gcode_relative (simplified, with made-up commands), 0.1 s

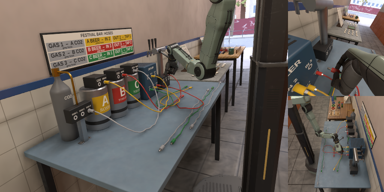R 469 -457 957, 43 3 -90, -25 -96 -15, 1, tips 21 42 127, 24 69 129, 8 54 76, -14 51 67. Base. Camera 130 1064 1309, 32 -90 -31, -95 -31 -9

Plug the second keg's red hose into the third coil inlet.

G91 G1 X10.3 Y0.4 Z1.5 A0.0 B0.0 C0.0 S0.0
M100 (index) -0.6 0.0 1.0
M100 (ring) 0.0 1.0 0.1
